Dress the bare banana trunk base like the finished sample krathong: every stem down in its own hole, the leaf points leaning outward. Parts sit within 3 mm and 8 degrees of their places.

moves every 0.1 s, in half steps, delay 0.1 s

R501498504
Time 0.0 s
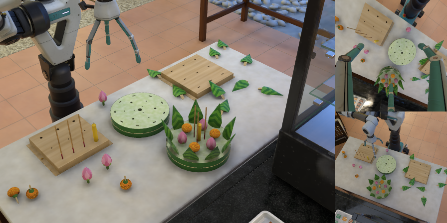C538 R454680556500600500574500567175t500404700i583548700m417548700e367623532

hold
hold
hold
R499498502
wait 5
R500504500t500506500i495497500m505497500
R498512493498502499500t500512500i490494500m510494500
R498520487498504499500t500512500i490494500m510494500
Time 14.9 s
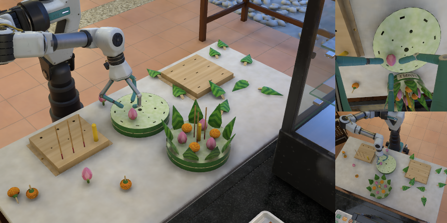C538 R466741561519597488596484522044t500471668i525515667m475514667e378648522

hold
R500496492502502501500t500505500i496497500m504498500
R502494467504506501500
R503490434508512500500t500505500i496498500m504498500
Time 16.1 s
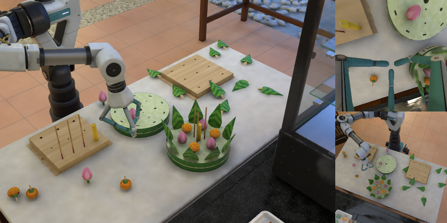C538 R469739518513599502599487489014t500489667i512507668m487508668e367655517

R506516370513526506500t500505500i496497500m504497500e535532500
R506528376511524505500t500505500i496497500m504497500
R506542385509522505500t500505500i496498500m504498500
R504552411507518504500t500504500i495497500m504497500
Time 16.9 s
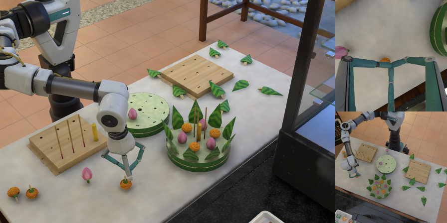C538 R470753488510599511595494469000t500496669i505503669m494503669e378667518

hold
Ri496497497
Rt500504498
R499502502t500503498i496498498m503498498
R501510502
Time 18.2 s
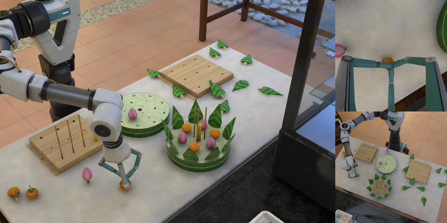C538 R467757485515598513594489469000t500496668i505504668m494504668e373670516

R478498483512500487500t500505497i494496496m505497497
R476500482512500487500t500507495i492495494m508495495
R477500485512500487500
R477502485513500485500
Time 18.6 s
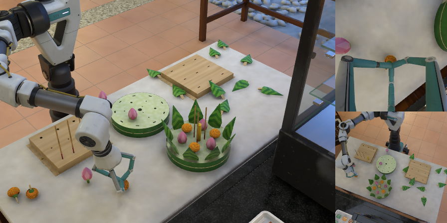C538 R463757482523595520593485468000t500497667i505504668m495504667e368673514

R477504485513500485500t500507496i492494495
R479506485513500485500
R480510483513500485500
R481514488513500483500t500505497i495496496m505497497
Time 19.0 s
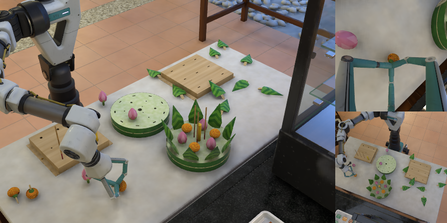C538 R460759479531591528592479466000t500497667i505504668m495504667e364677514

R481516486513500483500t500502499i497498498m502498499
R483516488513500483500e500528500
R486518492513500483500m502498499
R489520495513500483500i497498498
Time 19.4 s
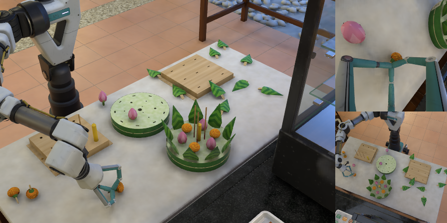C538 R458762477540584536589473464000t500496667i505504668m495504667e362682513

R490518497510500486500
R494512500507500492500t500505497i494496497m505497497
R499492502t500507496i492495495m508495496
R501472504
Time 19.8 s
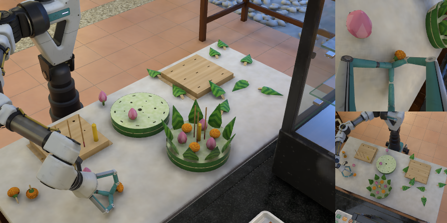C538 R457764476545580540587469463000t500497667i505504668m495504667e362685513

R501454504i492495495m507495496
R499448504t500507496i492494495m507495495
R499456504
R499472504
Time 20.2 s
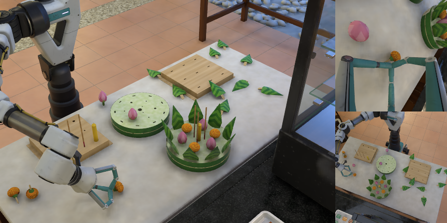C538 R457757476545580540587469463000t500497667i505504668m495504667e360682513

R499486504
hold
Rt500503499i497497498m503498499
Ri497498498m502498499
Rt500503498
Rt500503498i497498498
Rm503498498
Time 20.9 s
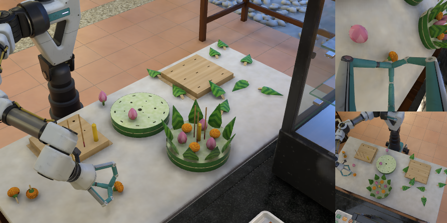C538 R457755476545580540587469463000t500496667i505504668m495504668e360682513

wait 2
R498492506488488505500t500502498
R498486508473474506500e510476501
R499480510457456512500i497498498m502499498
R496478511445444517500
R496486511441434522500
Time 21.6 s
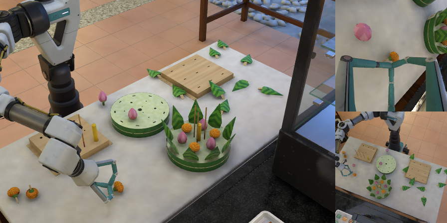C538 R456754477535588533593468483000t500496667i505504668m494504667e361676513

R496494511444428527500
R499502510449426530500m503498499e550472509
R499508510455430532500
R497522510467448526500
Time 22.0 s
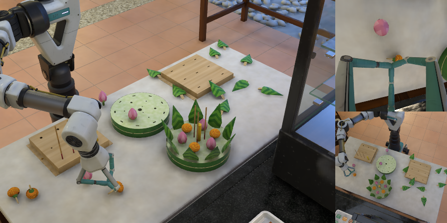C538 R454754476511599511593486533000t500496667i505504668m494504667e367671514

R498530508480468517500
R498528506491484510500
R499514502
R499502502
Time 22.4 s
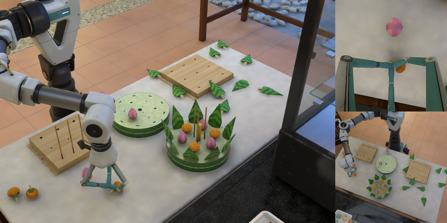C538 R453759476500600500586500552000t500496667i505504668m494504667e370672515

hold
hold
R501506502500498500500
R502516501501496498500
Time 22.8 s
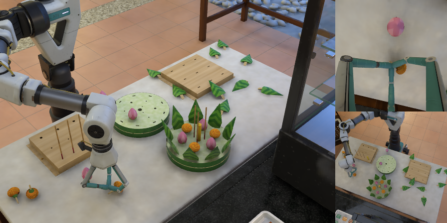C538 R453760476500600500585500552000t500496667i505504668m494504667e370672515

R502524501501494498500i498499499
R504526501
R501526502i498499498
R499524504
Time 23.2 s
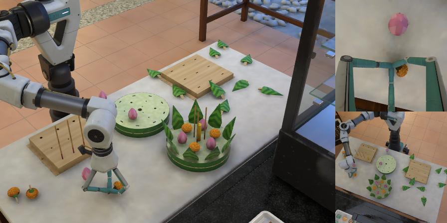C538 R453764476500600501584499554000t500496667i505504668m494504667e371675515

R498516501
R498506501
R499490502t500502499
R501472504m502499500e502486501
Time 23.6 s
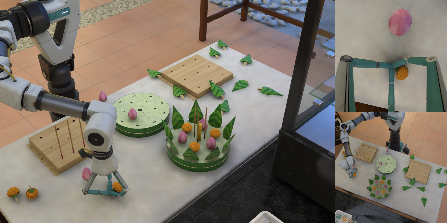C538 R453766476501600500584499554000t500496667i506504667m495504666e371675515

R501454504e502476501
R499448504
R499462504i497498499
R499480502
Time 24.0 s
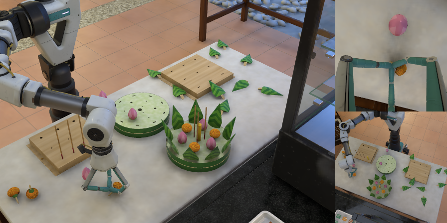C538 R453760476500600500584499554000t500496667i506505667m495504667e370671515

hold
hold
hold
R507488511489492507500t500499499i499499499m500500499
R516480517479484514500t500488500i508505500m491505500
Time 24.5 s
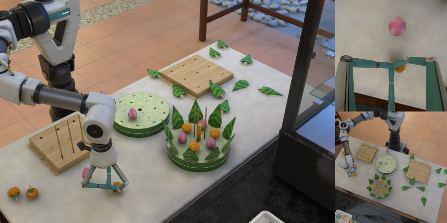C538 R453758476500600500584500554000t500496667i505504668m495504667e370671515

R527472529468474524500t500476501i518510501m482510501
R531472535458468533500t500476501i520511501m481511501
R534480540452464542500i513507500e589474531
R536490540448462547500e603482540
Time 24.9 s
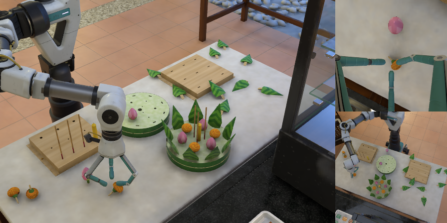C538 R457754479487597480573523565044t500470668i524515669m476515668e380666518

R536498538451462550500t500499500m499500500e611492548
R530508532458468548500
R515520513471478535500t500499500
R499530496483488520500t500501500i500499499
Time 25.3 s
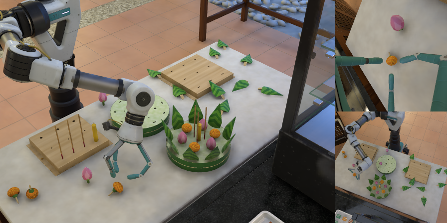C538 R461754483469581450546559566049t500469668i527516668m474516668e397666526

R491524487
hold
hold
Rt500499500
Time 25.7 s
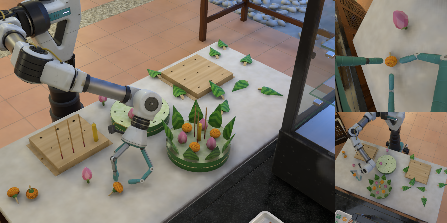C538 R460757480466577445541564565048t500470668i527515667m474516668e398668527

R499498504
R498500501
R494510494
R490522486
R487530481
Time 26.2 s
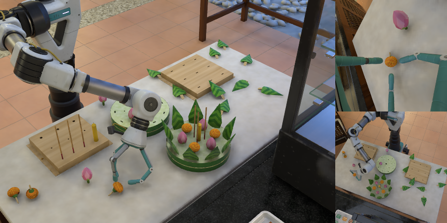C538 R460758480467577445541564565048t500469668i527515667m474516668e398669526

R487528481499500498500
R491516489
hold
R499500502500500500500
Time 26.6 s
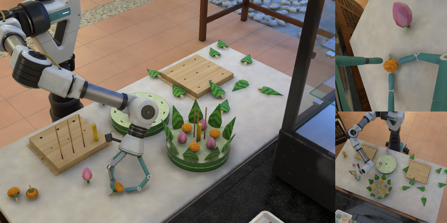C538 R458763477467577445541564565048t500469668i527515667m474516668e396671525

R499498502
hold
Rt500503500i497499500m502498499
Rt500505500i495498500m504497499
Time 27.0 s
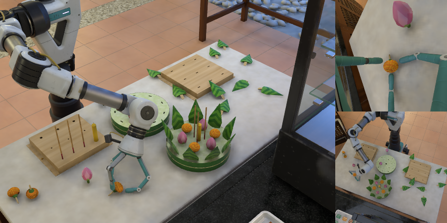C538 R458763476467577445541564565048t500469668i527515667m474515668e397672525

Rt500505500
Rt500505500i496498500m504498500
Rt500505500i496497500m504498500
Rt500501500m504498500
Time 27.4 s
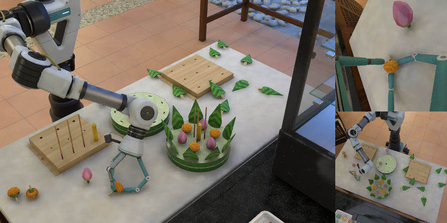C538 R458763476467577445541564565036t500476668i521513667m478512667e397672525

Rt500501499i499499500m501500500
Rt500504498i497498498m503498498
Rt500507497i493496497m506497497
Rt500508496i492495495m507496496
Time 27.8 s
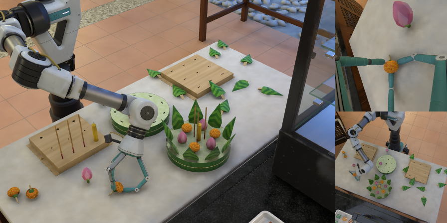C538 R458763476467577445541564565034t500477667i521512667m480512667e397672525

R501492504t500506497i492495496
R501472504
R502444507t500504499i493497498m507496498
R506418521506498494500e478450495
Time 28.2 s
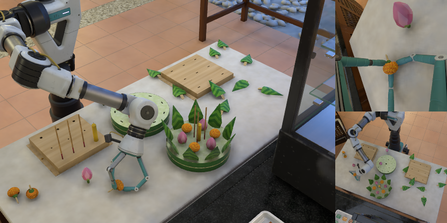C538 R458761477467577445541564565029t500480666i519510666m481511666e396670525

R512406543514494488500e465438491
R518420577525490478500e450442485
R527446604532486472500e445462481
R533468619537486467500e439478479
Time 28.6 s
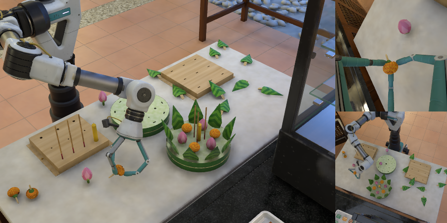C538 R461748485476584451544554572029t500480666i518510666m481510667e388659523

R534476623538484466500
R535480624540484466500
R535482626540484466500
R535484626538484466500i493498497m508497496e449512482
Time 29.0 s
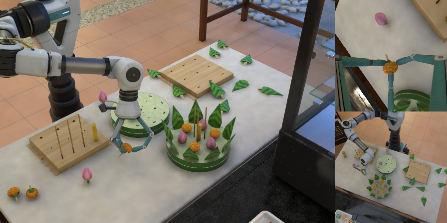C538 R468745508498595470544527586029t500480666i518510666m481510667e378658519

R535482626536484465500
R533482625536484465500
R535482626536484465500
R535482626535486467500
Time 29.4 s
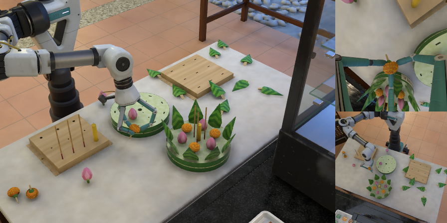C538 R475742531520598492538500592028t500480666i518511666m481511666e371662516

R534482628533486466500e472532489
R534488628533486468500
R533498619530486469500
R525520589522490475500
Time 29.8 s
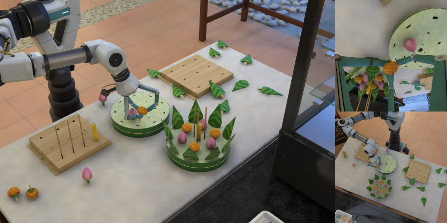C538 R482739554539591513528475593028t500480666i518511666m481511666e368668515

R514538557513494485500
R506534527
R503518511503498497500i492498497
hold
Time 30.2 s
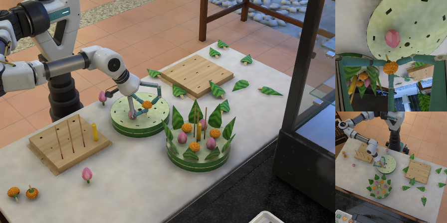C538 R485744564546586522522465591028t500480666i518511666m481511666e368674514

R499500502
Rt500503499
hold
hold
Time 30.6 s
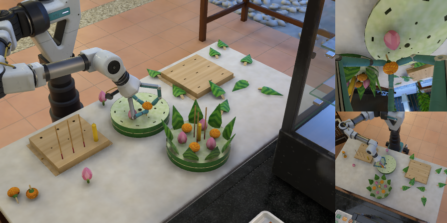C538 R485745564546586523521465591028t500480666i518511666m481511666e367674514

hold
R500500500
hold
hold
R501498502
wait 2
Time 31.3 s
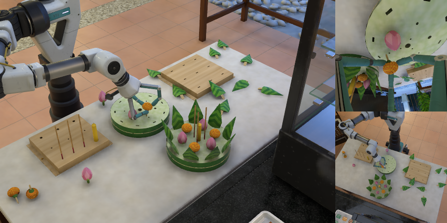C538 R486745564546586523521465591029t500480666i518511666m481511666e367674514

R501498504507498496500
R503500505517498491500
R503502505525496487500
R503502505526496485500
R502502507526494485500
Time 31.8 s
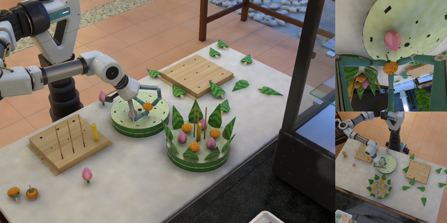C538 R486745565550581532518454587029t500480666i518511666m481511666e362679513

R502502507525496487500t500502500m509497496e470530497
R503504505517496491500
R501504504i492498496
R501502504t500503499
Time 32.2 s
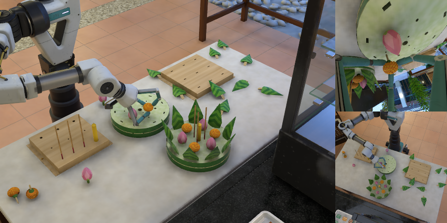C538 R487745566554572543512442581029t500480667i518511666m481511666e359683513

R501500504
Ri492498497
hold
hold
hold
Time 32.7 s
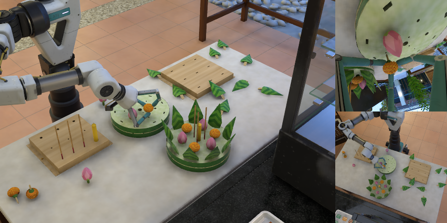C538 R487746566554572544512442581029t500480667i518511666m481511666e359684513

R499500504498502499500
R499504504496502501500
R499508504496502501500
R501510504
R501510504
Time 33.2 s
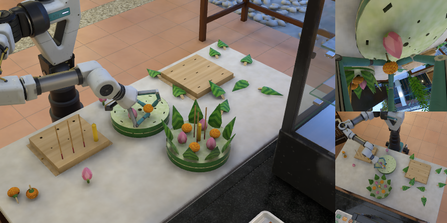C538 R487747566555573542513444582029t500480667i518511666m481511666e359684513

R501510504
R499510504
R499510504i492499497
R499510502
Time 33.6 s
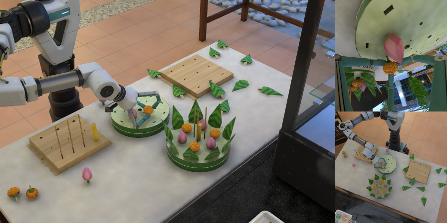C538 R487749566555573542513444582028t500480667i518511666m481511666e359685513

R501510502
R501510502
R501510504
R499510504
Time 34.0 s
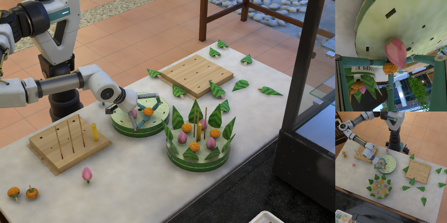C538 R487751566554573542513444582029t500480667i518511666m481511666e359686513

R499510504
hold
R501498502
R499496504
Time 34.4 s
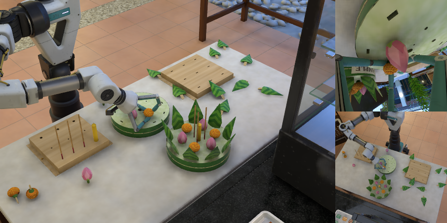C538 R487752566555573541512444582028t500481666i518512666m481511666e359686513

Rm509497496
hold
hold
hold
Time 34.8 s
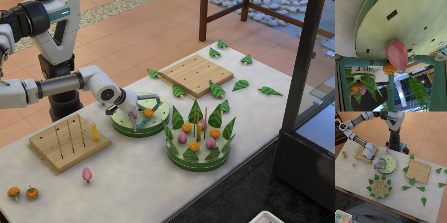C538 R487752566555573542513444582028t500481667i518512666m481511666e359686513

Rt500502499i494498498m507498497
Rt500501500i498499500m503499499
Rt500499500i500501500m500500501
Ri501501500m499500500
Rt500498500i501501499m499501499
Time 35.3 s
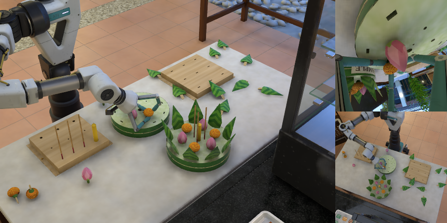C538 R487752566555573542513444582031t500480667i519512667m480512667e359686513

Rt500497500i501501499m498501499
Rt500492501i504503500m496503500
Rt500489501i506503502m494503502
Rt500488501i504502501m497502501
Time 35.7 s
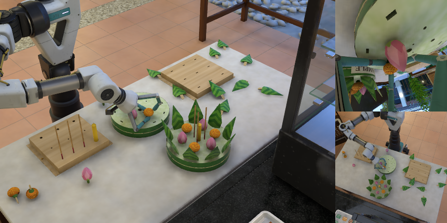C538 R487751566555573542513444582038t500477666i522514666m477514667e359686513

Rt500489502i502500500
Rt500490503
hold
hold
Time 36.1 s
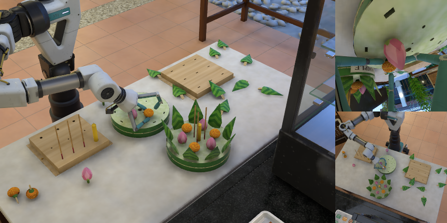C538 R487751567555573541513444582045t500472666i525515667m475515668e360686513

Rt500491504
R495498494
R485486487t500490504
R476466482t500491504
R476438484
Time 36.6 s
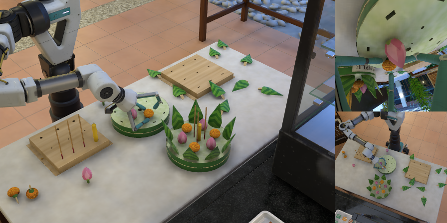C538 R485749565554573541513444582048t500467670i525515667m475515668e357685513

R484430491t500499499
R496450501t500503498
R503476505t500503498
Rt500502499
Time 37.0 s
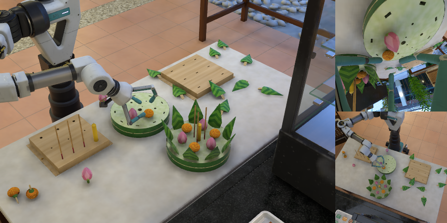C538 R483740563555573541513444582047t500469668i525515667m475515668e354681513

R503496505
hold
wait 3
R501492502
R501480502e494510505
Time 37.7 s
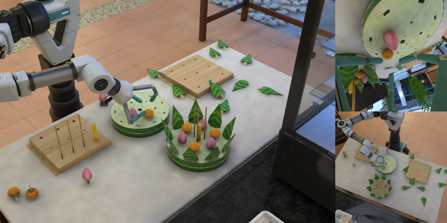C538 R483740564555573542513444582046t500470668i525515667m475515668e355681513

R501464502498500499500e493510508
R499452504e492506512
R498442506e494496513
R501442504e496488513
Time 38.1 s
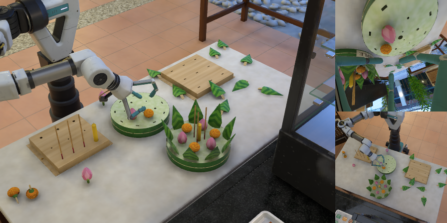C538 R483732564555573541512444582046t500470668i525515667m475515668e354682514

R501446502e496482513
R501450502e496476513
R499448502e496472513
R499446502e496468513
